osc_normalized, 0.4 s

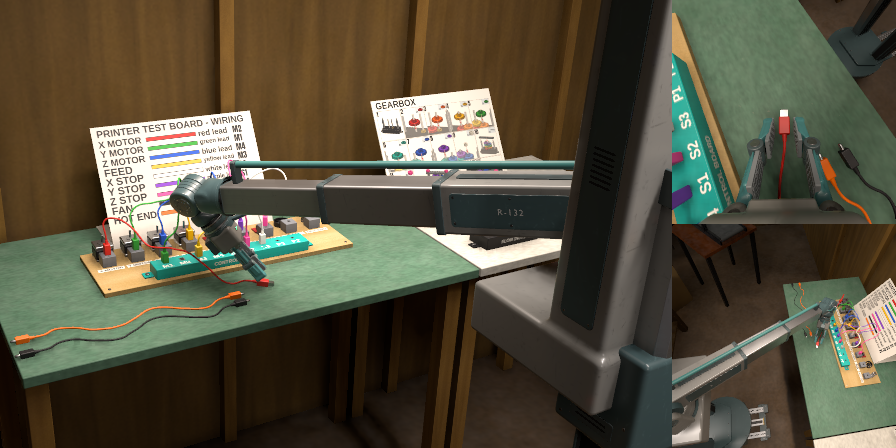R 741 330 840, -26 -57 -78, -91 42 0, 24. Base. Camera -798 1046 1691, 79 -47 -40, -49 -87 4

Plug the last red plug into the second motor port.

[-0.001, -0.001, -0.056, -0.002, 0.014, -0.012, 0.62, 0.000, 0.000, 0.000]
